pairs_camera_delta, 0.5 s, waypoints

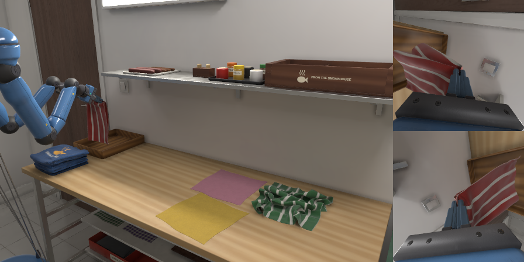R -574 -181 1888, 40 28 87, -36 92 -14, 3. L -689 -203 1970, 52 30 80, 29 -94 17, 3. Base. Camera 724, -2 -95 -30

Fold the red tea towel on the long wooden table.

R: position x=+3 y=+1 z=-3 rotation rx=+0.1 ry=+0.0 rz=+0.0 grip=-1 | L: position x=+3 y=+0 z=-2 rotation rx=+0.4 ry=-0.3 rz=+0.3 grip=-3 | base forward=+0 left=-2 turn_left=+0.0
